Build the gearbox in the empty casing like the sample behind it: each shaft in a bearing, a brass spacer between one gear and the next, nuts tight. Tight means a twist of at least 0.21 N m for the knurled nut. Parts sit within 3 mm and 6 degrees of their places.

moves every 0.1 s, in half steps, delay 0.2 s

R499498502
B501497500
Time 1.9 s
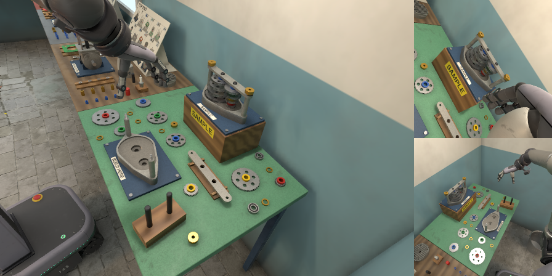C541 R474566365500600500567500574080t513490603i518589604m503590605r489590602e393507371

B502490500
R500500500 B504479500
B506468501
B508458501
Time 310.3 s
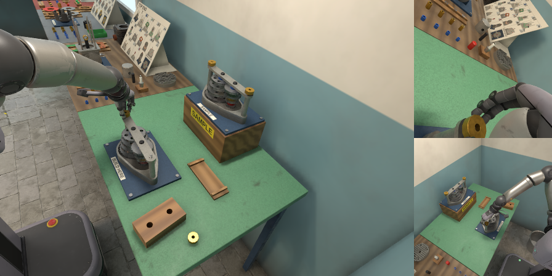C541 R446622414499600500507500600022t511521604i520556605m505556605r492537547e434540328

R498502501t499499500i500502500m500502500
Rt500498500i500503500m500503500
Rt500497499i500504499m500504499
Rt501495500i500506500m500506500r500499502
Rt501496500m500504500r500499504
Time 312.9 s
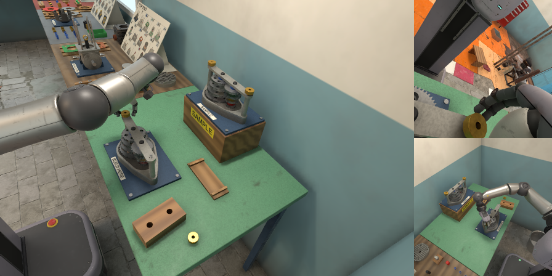C541 R446623414500600501403500477036t512515604i520563606m505563605r492534555e449571352

R498498501499368496500e457470571
R498498501499366496500e445438560
R498496501499366496500e439418548
R498496499498368499500e441416526
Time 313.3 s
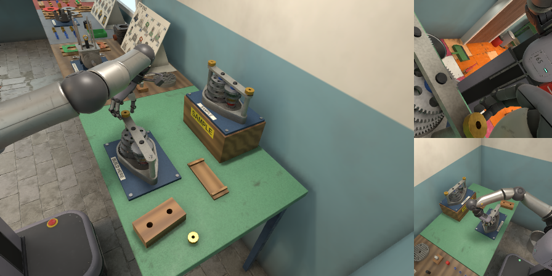C541 R446623414500600501446501416036t512515604i520563606m505563605r492534555e442568364

R499496498498368499500e445418512
R499498498498368499500e458426492
R500498500500368500500
R498498501500368500500
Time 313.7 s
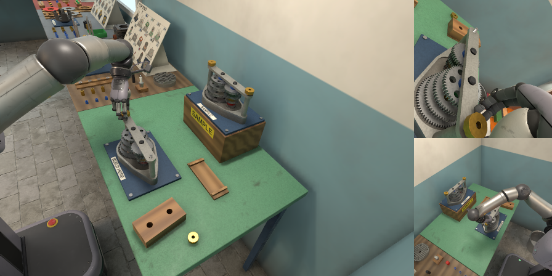C541 R446622414500600500520500402036t512515604i520563606m505563605r492534555e433554368

R498498501500368500500
R498498499500368500500
R498498499500368500500
R496498499500368500500
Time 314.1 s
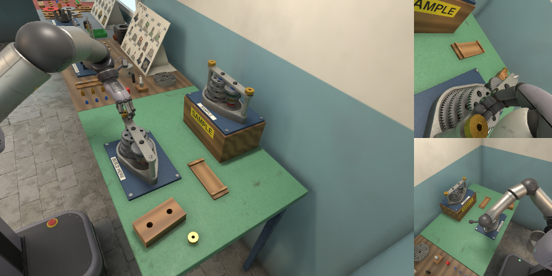C541 R446623414500600500588500453036t512515604i520563606m505563605r492534555e433547359

R496498501500368500500
R496498501500368500500
R498498501500376500500
R498498499500394500500
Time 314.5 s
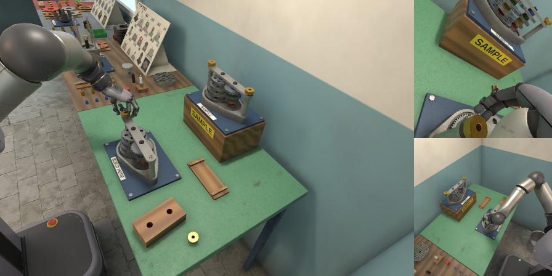C541 R446622414499600500598501518036t512515604i520563606m505563605r492534555e437545343

R498498499501424498500
R498498501502456499500
hold
hold
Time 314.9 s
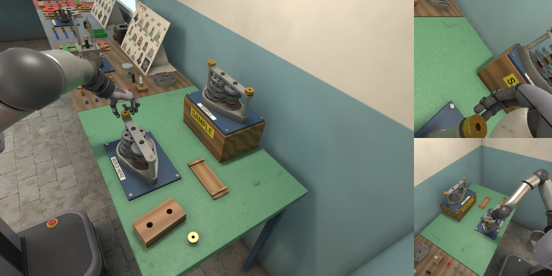C541 R446622414500600500577500564036t512515604i520563606m505563605r492534555e441548330

hold
hold
Rt500505500i500494500m500495500
hold
Ri500494500m500495500
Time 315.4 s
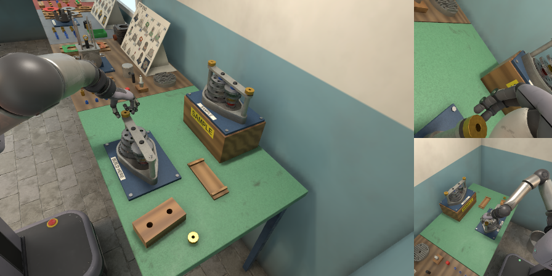C541 R446622414499600501575500566034t512516604i520563606m505562605r492534555e441548329

Rt500504500i500494500m500495500
Rt500499500i500494500m500495500
Rt500499500i500498499m500499499
Rt501507498i499496498m500496498
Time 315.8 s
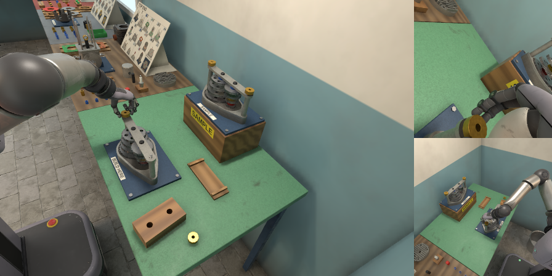C541 R446622414500600501575500566025t513519604i520556606m505557606r492534555e441548329

Rt501516496i499494498m500494497r500500497
Rt502521494i498491497m499491496
hold
Ri498490497m499490496r500500498
Rt501518495m500490497r500500498
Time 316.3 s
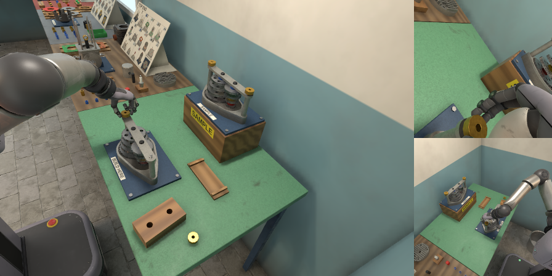C541 R446622414499600500575500566022t513521604i520555605m505557605r492534553e441549330

Rr500500498
Rr500500498
hold
Rr500500498
R498500501499514498500
R498500501499538498500
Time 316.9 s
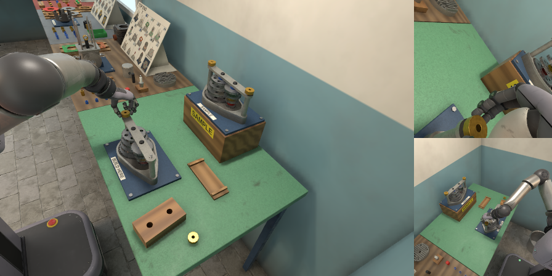C541 R446622414499600500575500566022t513521604i520555605m505557605r492534549e441549330

R498500501498572501500r500501499
R500500500500600500500
R500500500500620500500
R498500501499628498500
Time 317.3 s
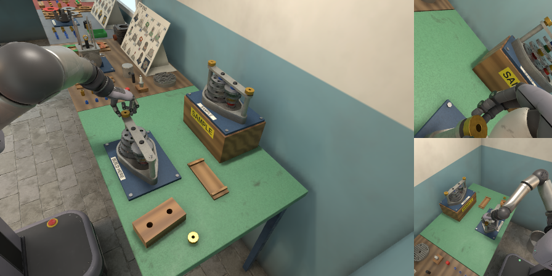C541 R446622414499600500596501529022t512521604i520555605m505557605r492535548e439546338

R498500499499632498500r499501499
R498500499500632500500
R498500499500632500500
R496500499500632500500
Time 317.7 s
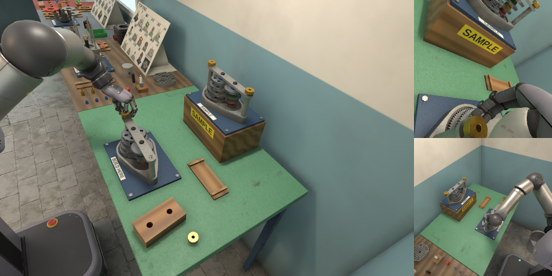C541 R447622414500600501593500463022t512521604i520555605m505557605r491536547e434545355

R496498499498632501500
R496500501500632500500
R496500501500630500500
R496500501500630500500
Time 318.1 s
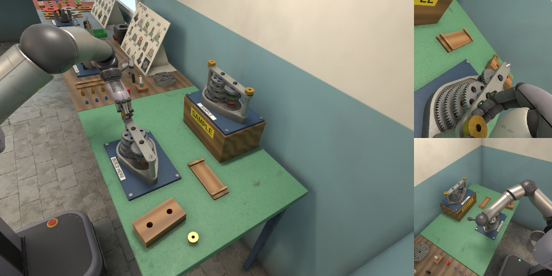C541 R447623414500600500531500405022t512521604i520555605m505557605r491536547e432552366

R496500501500632500500
R496500501500632500500
R496500501500632500500
R497500503500632500500e539524457
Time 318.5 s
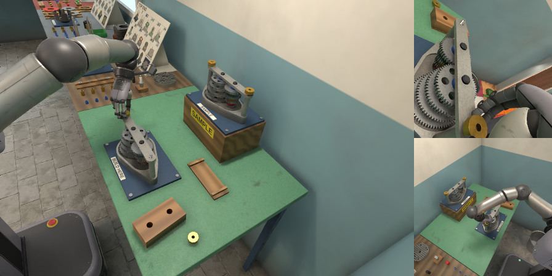C541 R447623413500600500465500406022t513521604i520555605m505557605r491536547e435559369

R497500503500632500500e556534429
R497500503500632500500e567546405
R497500503502634499500e569552383
R499500502502634499500e558548374
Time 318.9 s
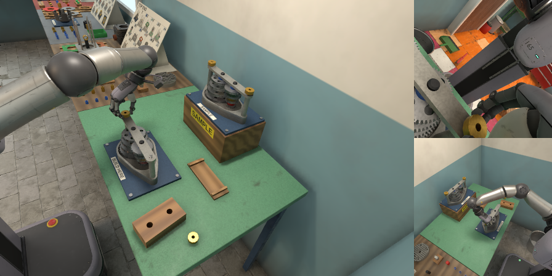C541 R446623413500600499410500457022t513521604i520555605m505557605r491536547e443564359

R499500502502634499500
R499500502502634499500
R499500502502634499500
R499500502502634499500
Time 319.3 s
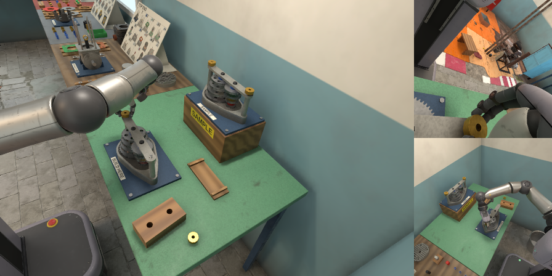C541 R446623413501600499405501532022t513521604i520555605m505557605r491536547e451568339

R499500502502632499500
R499500502502632501500
R499500502502622501500
R497500503502606501500t500518495i499491498e416372521
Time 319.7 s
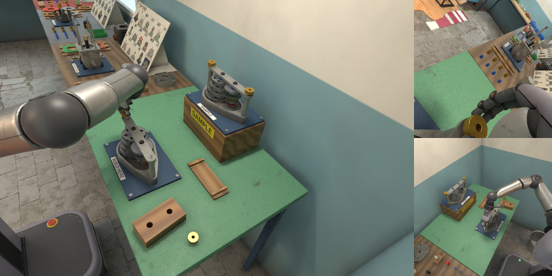C541 R446623414501600499455502589022t513521604i520555605m505557605r491536547e447559325

R499498502502578501500
R501498502502546499500
hold
R502500499
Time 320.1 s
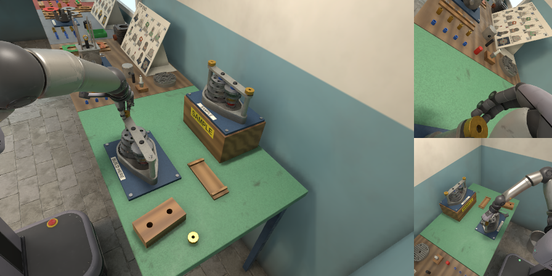C541 R446623414500600500504500600022t511520604i520554605m505557605r491536547e435541328

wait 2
Rt502514496i499494498m500492497
Rt501505499i500498499m500497499
Rt500499500i500501500m500501500
Rt500498500i500502500m500502500
Rt500497500i499503500m500503500
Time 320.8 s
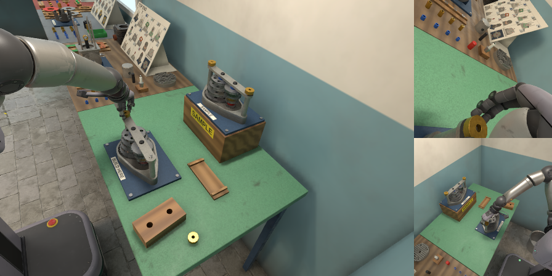C541 R446623414500600500507500600025t511519604i521556605m505558606r491536547e434540329

Rt500496500i500504500m500504500
Rt500495500i499508500m500504500r500499504
Rt501498500i500506500
Ri500503500r500499504
Rr501499504
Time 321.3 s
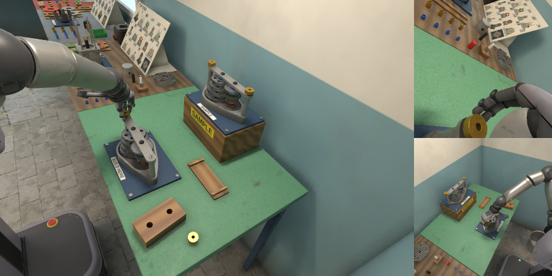C541 R446623414500600500507500600034t511515604i520562606m505562606r491536549e434540329

Rr501499504
Rr501499504
hold
Rr500500501
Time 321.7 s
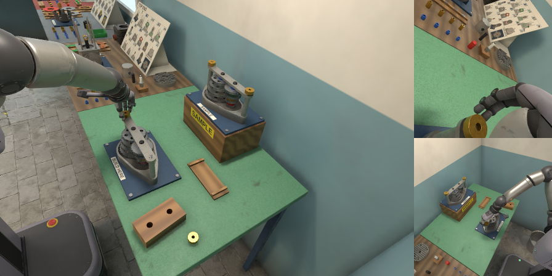C541 R446623414500600500507500600035t512515604i520563605m505563606r492534554e434540329

R499498502498496501500
R497500503498474501500
R499500502500446500500e559574468
R500500500500414500500
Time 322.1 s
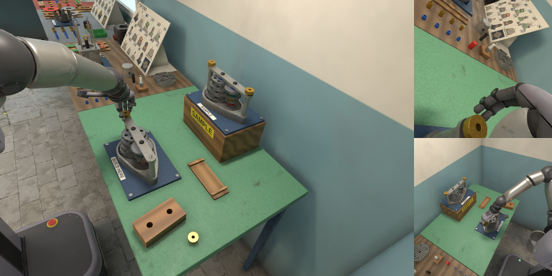C541 R446623414500600499499501600035t512515604i520563605m505563606r492534555e436541328

R503498497500390500500
R501498498500376500500
R500498500502368501500
R498498501502366501500
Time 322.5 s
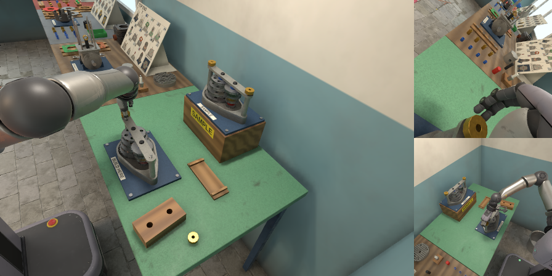C541 R446623414501600499441501581035t512515604i520563605m505563606r492534555e447559326

R496500501501366502500
R498500501500366500500
R496500501500368500500
R496498501500368500500
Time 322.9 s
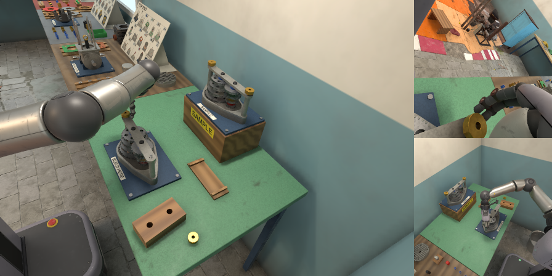C541 R446623414500600500403500525035t512515604i520563605m505563606r492534555e451569341

R496498501498368499500
R498498501498366499500
R498498501499366498500e461486579
R496498501499366498500e452458564
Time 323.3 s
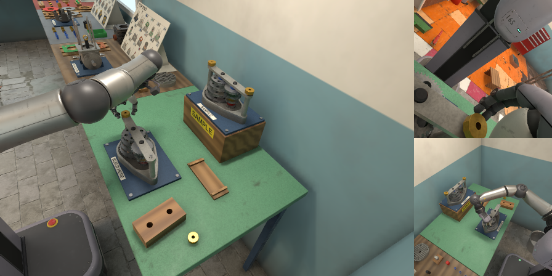C541 R446623414500600501413500451035t512515604i520563605m505563606r492534555e446571358

R496496501499368496500e443430553
R498496501499368496500e439418539
R500496500499368498500e447422518
R499498498500368500500e452424502
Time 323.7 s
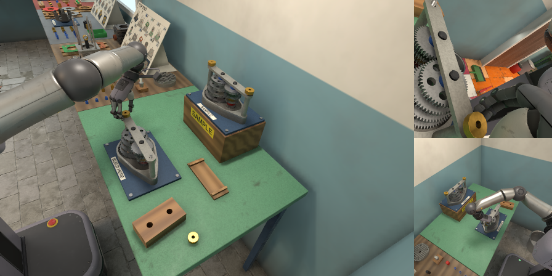C541 R446623414500600501482501402035t512515604i520563605m505563606r492534555e438563367

R499498498498368501500
R499498498498368499500
R498498499499368498500
R498498501500368500500e504456436
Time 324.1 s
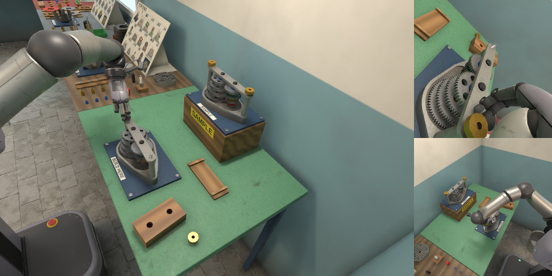C541 R446623414500600500547500412035t512515604i520563605m505563606r492534555e432551366

R498498501500368500500
R498498501500368500500
R496498501500368500500
R496498499500368500500
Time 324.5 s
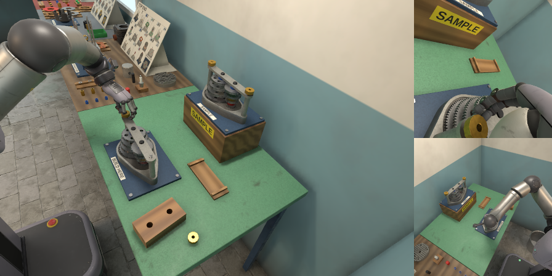C541 R446623414500600500596500470035t512515604i520563605m505563606r492534555e433545354

R496498499500370500500
R498498499500384500500
R498498501500406500500
R498498501502440499500
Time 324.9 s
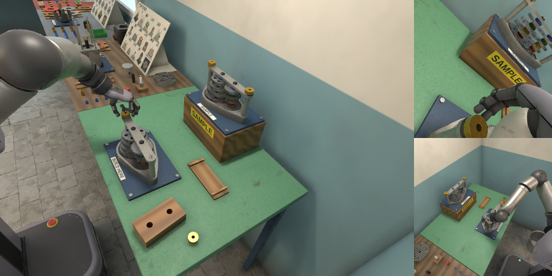C541 R446623414500600500590500544035t512515604i520563605m505563606r492534555e439546336

R498500501
hold
hold
hold
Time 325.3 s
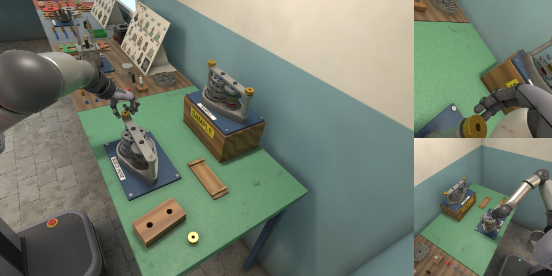C541 R446623414500600501575500566035t512515604i520563605m505563606r492534555e441548330

Rt501505501i500494500m500494500
hold
Ri500494500m500494500
Rt500505500i500494500m500494500
Rt500501500i500494500m500499500
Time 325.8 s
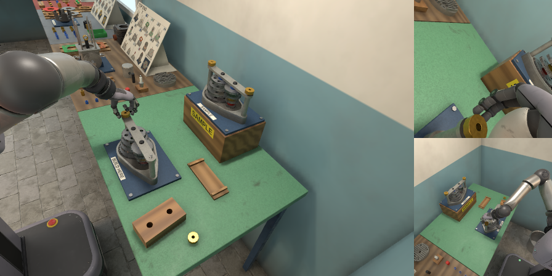C541 R446623414500600501575500566027t513519605i520558606m505559606r492534555e441548330

Rt500506498i499497499m500497498
Rt501514496i499495498m500494497r500500498
Rt502520494i498493497m499491496
Rt501516496i499493498m500493498r500500497
hold
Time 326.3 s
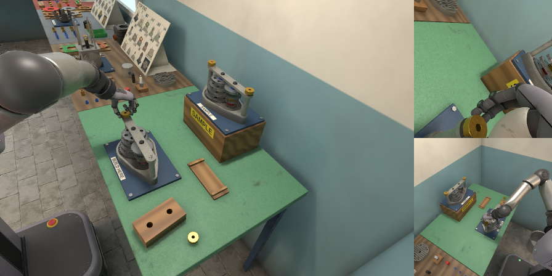C541 R446623414500600501575500566024t513520604i520556605m506557605r492534554e441548330

Rr500500498
Rr500500498
hold
Rm499492497r500500498
R498498501498514501500
R499498502498538501500r500500498
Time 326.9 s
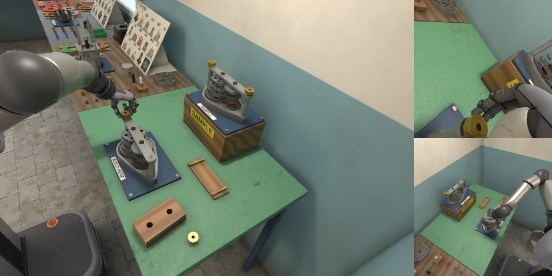C541 R446623414500600501576500566023t513521604i520556605m506557605r492534550e441548330

R499498502498570501500
R501498502499600498500
R500498500499620498500r500501499
R500498500499628498500
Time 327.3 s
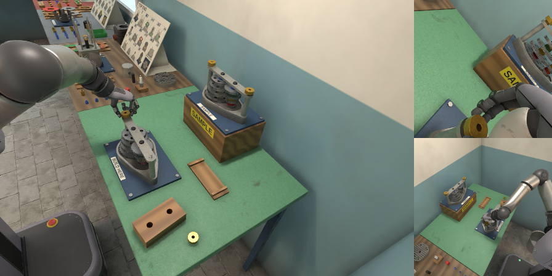C541 R446623414499600500593501537023t512521604i520556605m505557605r492534549e438545338

R498498501499632498500t501517495i498493498
R498498499499632498500t502519495i498492498m500491497r499501499
R498498499499632498500t502521493i498491497m500490496
R498498499500632500500t503520494
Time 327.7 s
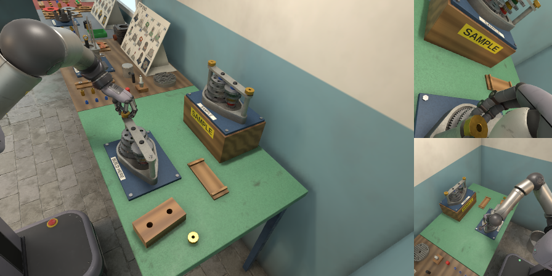C541 R446623414500600500593500463023t512521604i520556605m505557605r492535548e433545356

R498500499500632500500
R496498499500632500500
R496498499500630500500
R496498501500630500500
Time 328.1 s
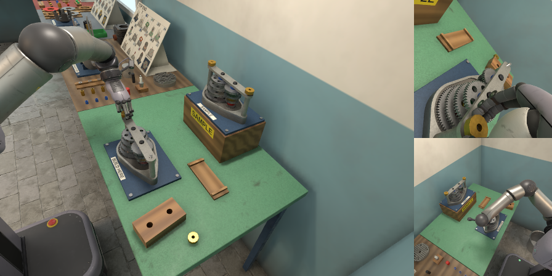C541 R447623414500600501540501408022t512521604i520556605m505557605r491536547e431551366

R496498501500630500500
R496498501500632500500
R496498501500632500500
R496500501500632500500e545526455
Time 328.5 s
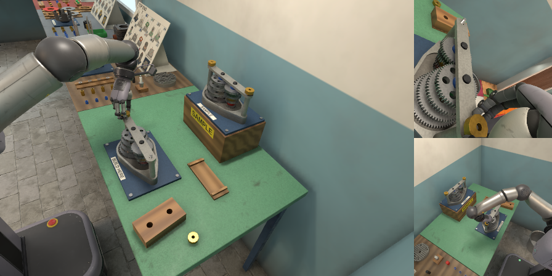C541 R447623414500600500465501406022t513522604i520557605m505557605r491536547e434558369

R496500501500632500500e560536428
R496500501500632500500t500519494e569546404
R496500501501632502500e568552386
R496498501501634502500e557546378
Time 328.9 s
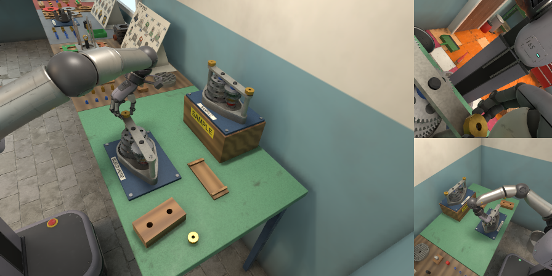C541 R446623414501600500410501457022t514521604i520556605m505557605r491536547e443564359

R497498503500634500500
R497498503500634500500e519500382
R497498503500632500500
R499498502502632501500
